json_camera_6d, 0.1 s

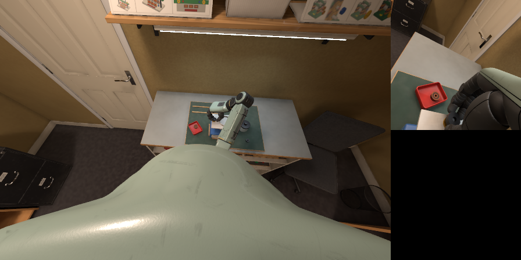R 130 -77 877, 0 47 88, -88 -41 22, 18, tips 19 37 148, 30 74 150, 8 75 149, -13 51 67. Camera 915, 0 -48 -88
{"arm": {"position": [0.130, -0.077, 0.877], "rotation": [-0.469, 0.780, -0.415, -0.883, -0.412, 0.224], "gripper": 0.018, "thumb": [0.019, 0.037, 0.148], "index": [0.030, 0.074, 0.150], "middle": [0.008, 0.075, 0.149], "ring": [-0.013, 0.051, 0.067]}}

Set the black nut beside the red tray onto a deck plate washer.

{"arm": {"position": [0.130, -0.076, 0.878], "rotation": [-0.507, 0.761, -0.405, -0.862, -0.446, 0.242], "gripper": 0.003, "thumb": [0.020, 0.055, 0.142], "index": [0.029, 0.064, 0.147], "middle": [0.008, 0.066, 0.146], "ring": [-0.013, 0.051, 0.068]}}
